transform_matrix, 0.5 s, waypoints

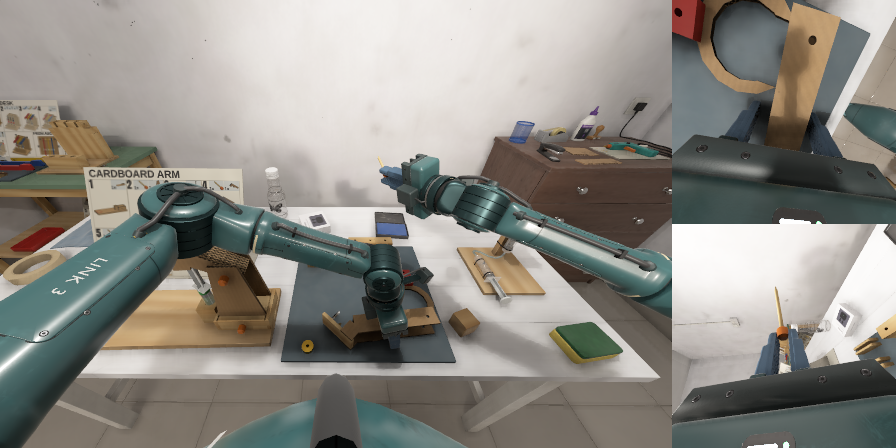R 577 -114 287, 85 51 -15, -2 -26 -97, 14. L 368 -118 24, 3 -20 -98, -99 -12 -1, 64. Base. Head 0 38. Camera 116 0 510, 79 0 -62, 0 -100 0
right matrix: 0.528 -0.016 0.849 0.577 -0.822 -0.261 0.506 -0.114 0.214 -0.965 -0.151 0.287; gripper: 0.014
left matrix: 0.114 -0.993 0.032 0.368 -0.972 -0.118 -0.204 -0.118 0.206 -0.008 -0.979 0.024; gripper: 0.064
base: 0.000 0.000 0.000
head: 0.001 0.664

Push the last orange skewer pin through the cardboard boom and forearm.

right gripper: 0.000
left matrix: 0.114 -0.993 0.033 0.368 -0.972 -0.118 -0.204 -0.117 0.207 -0.008 -0.978 0.025; gripper: 0.000
